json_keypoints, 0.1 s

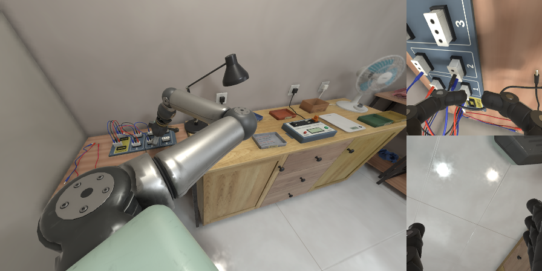R 323 -412 -6, 0 0 -100, 0 100 0, 126, tips 0 -75 145, 23 74 147, 0 74 147, -23 74 147. L 328 653 79, -20 48 -85, -65 -72 -26, 16, tips 0 17 129, 23 -103 129, 0 -16 131, -23 -102 129. Base. Head 45 38. Camera 115 60 551, 55 56 -62, 71 -71 0
{"right": {"points": [322.9, -411.9, 114.2, 322.6, -484.7, -5.9, 322.6, -338.6, -5.6], "thumb": [0.0, -75.3, 145.1], "index": [23.0, 73.6, 146.7], "middle": [0.0, 73.6, 146.7], "ring": [-23.0, 73.6, 146.7]}, "left": {"points": [352.1, 594.8, 180.8, 316.5, 640.1, 74.0, 339.5, 665.8, 83.2], "thumb": [0.0, 17.4, 129.1], "index": [23.0, -102.5, 129.0], "middle": [0.0, -15.9, 130.5], "ring": [-23.0, -102.3, 129.0]}, "base": [0.0, 0.0, 0.000], "head": [0.786, 0.665]}

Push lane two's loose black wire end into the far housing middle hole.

{"right": {"points": [322.9, -411.6, 114.2, 322.7, -484.6, -5.8, 322.7, -338.5, -5.8]}, "left": {"points": [342.9, 593.6, 189.6, 312.7, 624.1, 76.2, 322.1, 655.9, 87.7], "thumb": [0.0, 17.0, 129.2], "index": [23.0, -102.5, 129.4], "middle": [0.0, -16.1, 130.3], "ring": [-23.0, -102.4, 128.9]}}
